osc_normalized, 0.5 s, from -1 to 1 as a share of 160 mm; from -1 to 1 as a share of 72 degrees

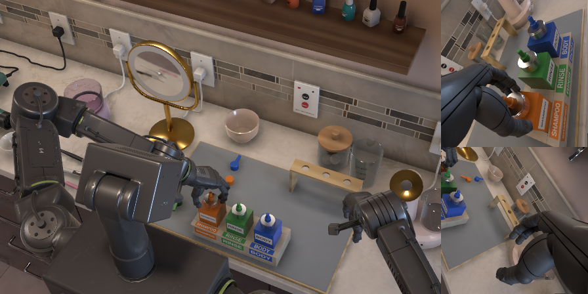R 393 -271 1135, 0 0 -100, 87 50 1, 46, tips 12 10 104, 20 68 105, 5 69 106, -8 34 55, -18 33 50. L 420 83 986, -2 1 -100, -71 70 2, 44, tips 12 -11 105, 20 -68 105, 5 -67 105, -9 -34 55, -19 -34 48. Base. Camera -331 -415 2192, 57 34 -75, 46 -89 -6

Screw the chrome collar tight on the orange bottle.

[0.000, 0.000, 0.000, 0.000, 0.000, 0.000, -0.14, 0.000, 0.000, 0.000, 0.000, 0.000, 0.000, 0.000, 0.000, 0.000, 0.000, 0.000, 0.000, 0.000, 0.000, 0.000, -0.002, -0.007, 0.004, 0.001, 0.000, 0.680, -0.11, 0.000, 0.000, 0.000, 0.000, 0.000, 0.000, 0.000, 0.000, 0.000, 0.000, 0.001, 0.007, 0.003, -0.001, 0.010, 0.000, 0.000, 0.000]
